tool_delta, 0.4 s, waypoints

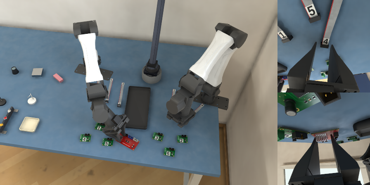R -75 1012 583, 62 70 -36, 52 -1 86, 30. L 205 1008 665, -10 98 -16, 72 -4 -69, 31. Camera 1028, 0 77 63, 100 0 0

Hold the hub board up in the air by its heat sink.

R501499499501500502500 L500500500500500500500
